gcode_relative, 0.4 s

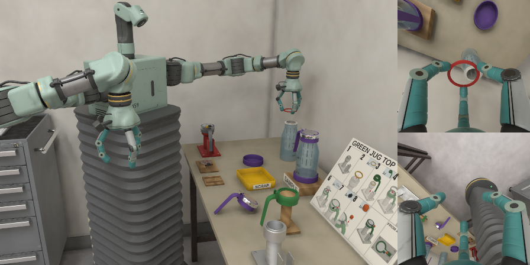R 388 -329 340, 0 0 -100, -96 28 0, 78, tips 0 -47 146, 41 24 146, -40 24 146. L 429 630 279, 0 0 -100, -97 -22 0, 58, tips 0 37 147, 32 -18 146, -33 -19 146. Base. Camera 1096 -876 707, -60 73 -32, 78 63 -1

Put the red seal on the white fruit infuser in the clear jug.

T1 G91 G1 X0.1 Y0.3 Z0.1 A0.0 B0.0 C0.0 S78.3
T2 G91 G1 X-8.0 Y37.3 Z-33.3 A0.2 B0.2 C2.3 S43.7
